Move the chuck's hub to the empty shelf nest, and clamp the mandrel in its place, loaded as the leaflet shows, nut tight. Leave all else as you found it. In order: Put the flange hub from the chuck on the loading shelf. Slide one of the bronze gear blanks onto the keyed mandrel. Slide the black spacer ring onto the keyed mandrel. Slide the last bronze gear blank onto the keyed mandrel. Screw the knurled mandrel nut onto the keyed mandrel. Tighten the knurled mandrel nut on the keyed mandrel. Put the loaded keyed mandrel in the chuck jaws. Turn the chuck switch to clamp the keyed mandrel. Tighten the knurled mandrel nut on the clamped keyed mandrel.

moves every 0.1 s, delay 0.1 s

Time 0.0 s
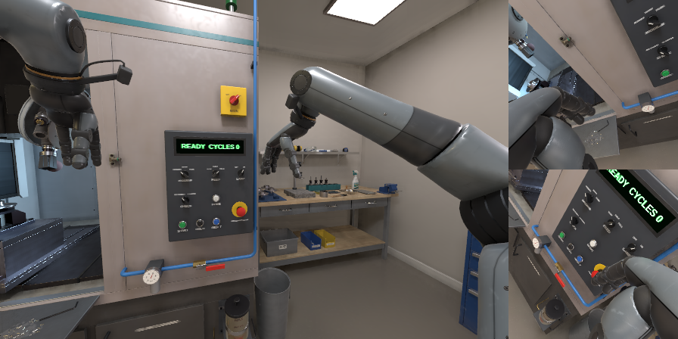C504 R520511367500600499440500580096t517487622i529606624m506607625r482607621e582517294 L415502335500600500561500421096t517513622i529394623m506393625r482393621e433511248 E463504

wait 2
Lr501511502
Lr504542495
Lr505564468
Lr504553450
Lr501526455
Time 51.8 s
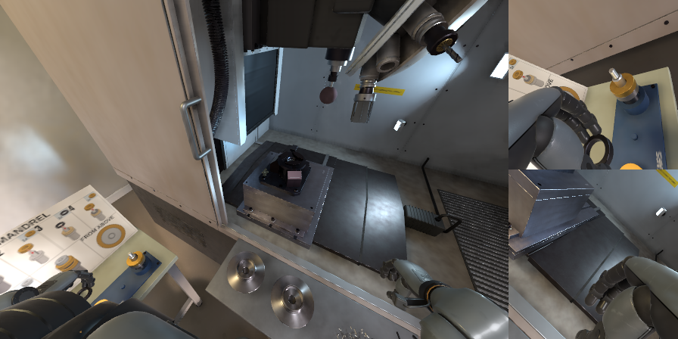C540 R597639287500600500536500593030t517523624i526570625m506570624r485571621e606591175 L367660293500600500506500400035t517480623i526429624m506428625r486457556e418595198 E520540

L521493539500518500500
L521495539501517500500
L521498538501517499500
L519499535500516499500
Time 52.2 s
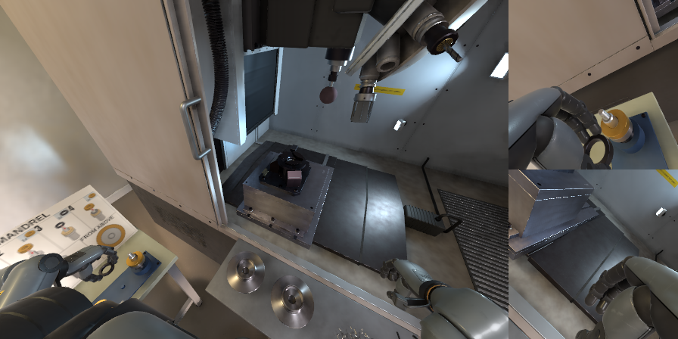C540 R597639287500600500536500593030t517523624i526570625m506570624r485571621e606591175 L378657312500600500475500403035t517480623i526429624m506428625r486457556e409601212 E520540

L516499530500513500500
L511499520500509500500
hold
L501499501
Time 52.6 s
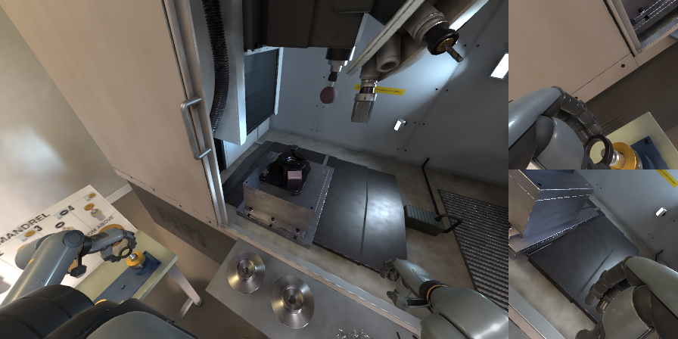C540 R597639287500600500536500593030t517523624i526570625m506570624r485571621e606591174 L384656322500600500459500409035t517480623i526429624m506428625r486457556e405602219 E520540

hold
hold
L500508500
L500515501
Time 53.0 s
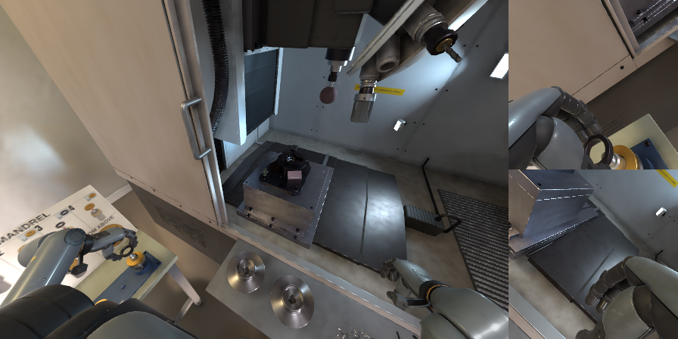C540 R597639287500600500536500593030t517523624i526570625m506570624r485571621e606591175 L384656323500600500459500409035t517480623i526429624m506428625r486457556e405602220 E520540

L500517501
L500516500
L500516499
L501516500
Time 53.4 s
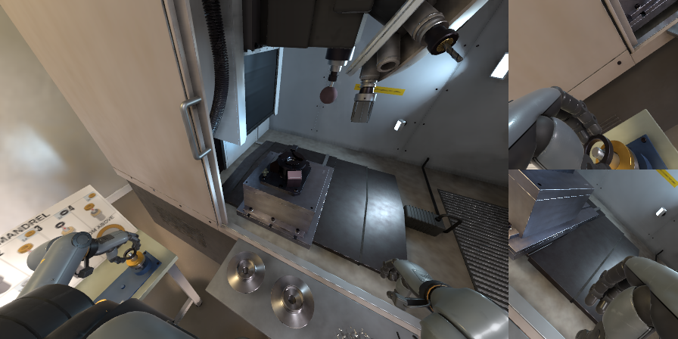C540 R597639287500600500536500593030t517523624i526570625m506570624r485571621e606591175 L384663323500600500459500409035t517480623i526429624m506428625r486457556e406604221 E520540

L501516500
L500515500
L500509500
hold
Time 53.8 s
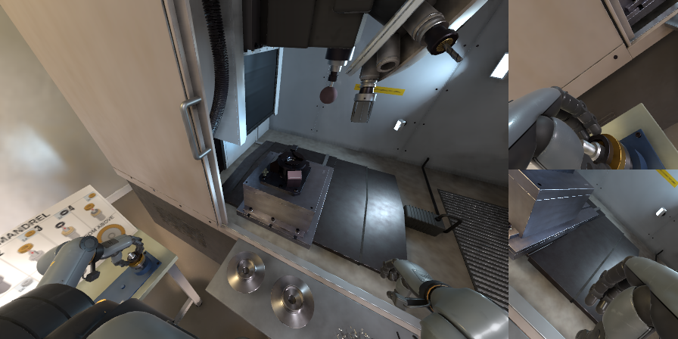C540 R597639287500600500536500593030t517523624i526570625m506570624r485571621e606591175 L384671323500600500459500409035t517480623i526429624m506428625r486457556e407606222 E520540

L500501499
hold
Lt500492499i500504500m500504499
Lt500497500i500501500m500501500
Lt500501500i500499500m500499500
Lt500501500i500499500
Lt500502500i500498500m500498500
Lt500502500i500497500m500497500
